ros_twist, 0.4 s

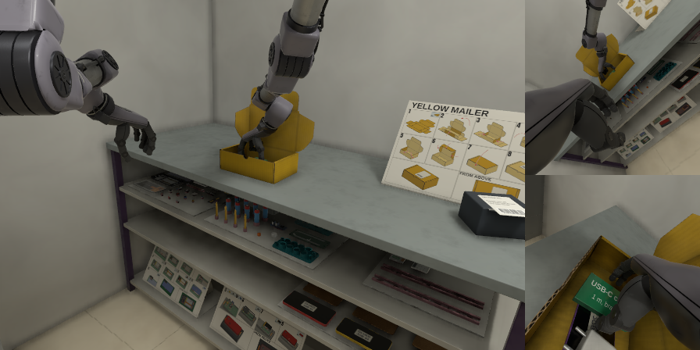R 587 -146 32, 0 0 -100, 74 67 0, 70, tips 15 4 124, 24 89 126, 5 90 126, -11 40 66, -27 38 59. L 281 179 151, 24 -1 -97, -63 75 -17, 40, tips 15 -20 124, 23 -74 125, 5 -75 126, -13 -75 122, -34 -75 109. Base. Camera -586 -13 406, 93 -14 -34, -14 -99 3

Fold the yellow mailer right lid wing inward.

right_twist: {linear: {x: -0.042, y: 0.004, z: 0.147}, angular: {x: 0.01, y: -0.03, z: 0.08}}
right_gripper: {position: 0.070}
right_thumb: {thumb_x: 0.000, thumb_y: 0.000, thumb_z: 0.000}
right_index: {index_x: 0.000, index_y: 0.000, index_z: 0.000}
right_middle: {middle_x: 0.000, middle_y: 0.000, middle_z: 0.000}
right_ring: {ring_x: 0.000, ring_y: 0.000, ring_z: 0.000}
right_little: {little_x: 0.000, little_y: 0.000, little_z: 0.000}
left_twist: {linear: {x: 0.000, y: 0.000, z: 0.000}, angular: {x: 0.00, y: 0.00, z: 0.00}}
left_gripper: {position: 0.040}
left_thumb: {thumb_x: 0.000, thumb_y: 0.000, thumb_z: 0.000}
left_index: {index_x: 0.000, index_y: 0.000, index_z: 0.000}
left_middle: {middle_x: 0.000, middle_y: 0.000, middle_z: 0.000}
left_ring: {ring_x: 0.000, ring_y: 0.000, ring_z: 0.000}
left_little: {little_x: 0.000, little_y: 0.000, little_z: 0.000}
cmd_vel: {linear: {x: 0.000, y: 0.000}, angular: {z: 0.000}}
